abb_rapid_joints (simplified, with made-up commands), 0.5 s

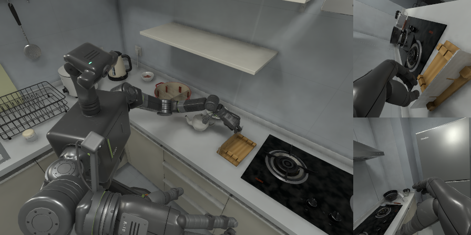R joints 80 77 -18 122 -107 77 -96, 411 -327 574, 67 54 -50, 74 -55 39, 96, tips 15 -12 123, 21 106 124, 4 106 125, -13 107 122, -28 104 102. L joints 34 39 -13 93 40 -64 -33, 599 359 127, 39 33 -86, -78 62 -12, 10, tips 15 -34 125, 21 -59 126, 4 -60 125, -9 -38 58, -21 -38 54. Torso joints 299. Base. Camera 385 -479 907, -11 74 -66, 98 17 3
T_ROB_R: MoveAbsJ [80.4,76.8,-17.7,121.7,-106.9,77.2,-95.5], v10, fine, tool0;
T_ROB_R: g_MoveTo 96.0;
T_ROB_R: Set_thumb [14.9,-12.0,123.1];
T_ROB_R: Set_index [21.1,105.6,124.2];
T_ROB_R: Set_middle [3.9,106.3,125.3];
T_ROB_R: Set_ring [-12.6,106.7,121.6];
T_ROB_R: Set_little [-28.1,104.3,102.2];
T_ROB_L: MoveAbsJ [34.3,38.6,-13.1,93.4,40.0,-64.0,-33.4], v10, fine, tool0;
T_ROB_L: g_MoveTo 10.2;
T_ROB_L: Set_thumb [15.1,-34.4,124.6];
T_ROB_L: Set_index [21.4,-59.4,125.8];
T_ROB_L: Set_middle [4.1,-59.9,125.3];
T_ROB_L: Set_ring [-9.4,-37.7,58.4];
T_ROB_L: Set_little [-21.2,-38.0,54.3];
Set_torso [299.0];
Set_base [0.0,0.0,0.0];

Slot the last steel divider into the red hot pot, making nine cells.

T_ROB_R: MoveAbsJ [80.3,76.9,-17.7,121.6,-106.8,77.2,-95.5], v10, fine, tool0;
T_ROB_L: MoveAbsJ [34.5,38.2,-13.3,92.9,39.7,-63.7,-33.6], v10, fine, tool0;
T_ROB_L: Set_thumb [14.7,-34.1,123.8];
T_ROB_L: Set_middle [4.2,-59.9,125.8];
T_ROB_L: Set_ring [-9.5,-37.7,58.5];
T_ROB_L: Set_little [-21.3,-37.4,54.8];
